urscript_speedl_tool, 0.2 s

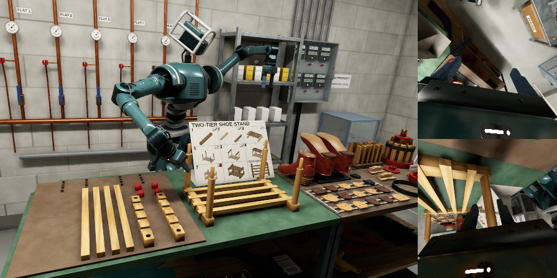R -74 450 1085, 42 72 55, -80 0 60, 42. L 368 161 1764, 0 100 0, 53 0 85, 110. Base. Camera 578, 2 28 96, 100 -7 0

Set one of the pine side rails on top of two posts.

speedl(in_tool([0.073, -0.006, -0.122, -0.24, 0.40, -0.23]), a=5) # right
rq_move(159) # right
speedl(in_tool([0.000, 0.000, 0.000, 0.00, 0.00, 0.00]), a=5) # left
rq_move(0) # left
set_base([0.000, 0.000, 0.00])
